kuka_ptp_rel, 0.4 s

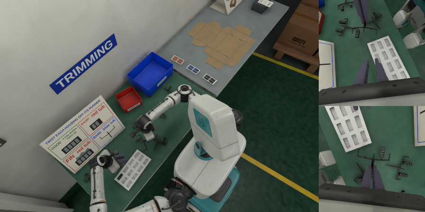R joints 80 5 -80 91 80 -99 19, 404 45 859, -1 0 -100, 91 -41 -1, 6. L joints 108 63 -117 102 121 -66 109, 431 235 868, -8 -44 -90, -99 17 0, 23. Torso joints 302. Base. Camera 22 319 2141, 33 -34 -88, -77 -63 -4

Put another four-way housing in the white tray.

R: GRIP(0.4)
L: PTP_REL {A1 -2.68, A2 -17.92, A3 4.03, A4 -10.60, A5 6.07, A6 -2.39, A7 -4.76}
